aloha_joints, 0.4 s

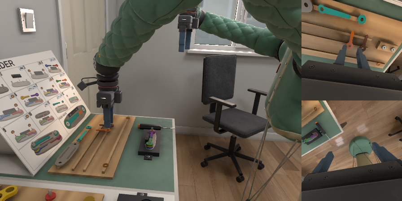R joints 105 22 -79 118 -71 97 -81, 537 84 1114, 0 0 -100, 0 -100 0, 110. L joints -51 128 35 110 105 -62 -121, 724 382 867, 0 0 -100, 27 -96 0, 29. Torso joints 564. Base. Camera 359 993 1190, 31 -89 -32, -94 -34 4
[-0.896, 2.231, 0.611, 1.920, 1.834, -1.079, -2.115, 0.26, 1.828, 0.386, -1.385, 2.066, -1.232, 1.700, -1.416, 1.00, 0.564, 0.000, 0.000, 0.000]

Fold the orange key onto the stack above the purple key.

[-0.897, 2.229, 0.609, 1.919, 1.829, -1.077, -2.114, 0.26, 1.827, 0.386, -1.385, 2.065, -1.232, 1.700, -1.418, 1.00, 0.564, 0.000, 0.000, 0.000]
